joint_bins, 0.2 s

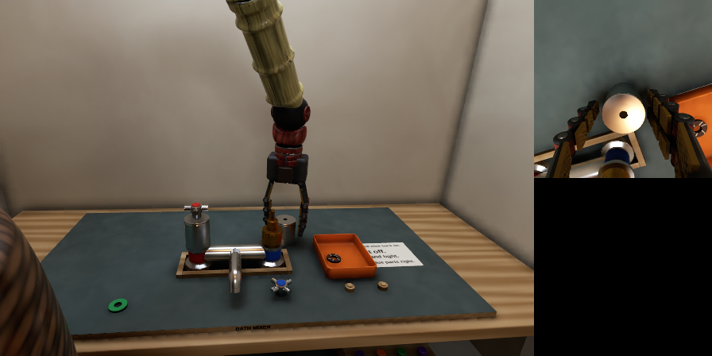R joints 19 62 25 52 0 41 164, 724 -239 62, 1 0 -100, -5 -100 0, 68. Torso joints 417. Base. Camera -3 -287 448, 93 12 -34, 14 -99 3

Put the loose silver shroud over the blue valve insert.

128 128 128 128 128 128 128 55 128 128 128 128
